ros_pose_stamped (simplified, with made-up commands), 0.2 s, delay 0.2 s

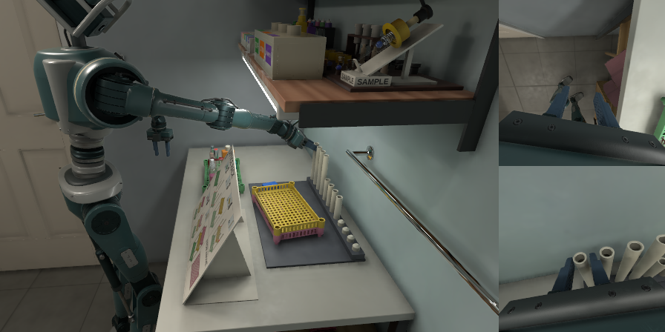R 776 -287 174, 75 -44 -50, -50 -86 0, 29. L 331 270 62, 0 0 -100, 70 -71 0, 46. Base. Camera -150 -1090 670, 53 73 -44, 81 -59 0
right_pose: {position: {x: 0.7761, y: -0.2869, z: 0.1743}, orientation: {x: 0.836, y: -0.225, z: 0.482, w: 0.131}}
right_gripper: {position: 0.0294}
left_pose: {position: {x: 0.3313, y: 0.2702, z: 0.0620}, orientation: {x: -0.925, y: -0.381, z: -0.001, w: 0.000}}
left_gripper: {position: 0.0457}
base: {forward: 0.0000, left: 0.0000, turn_left: 0.000}

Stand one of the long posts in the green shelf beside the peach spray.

right_pose: {position: {x: 0.7768, y: -0.2882, z: 0.1728}, orientation: {x: 0.836, y: -0.225, z: 0.483, w: 0.131}}
right_gripper: {position: 0.0004}
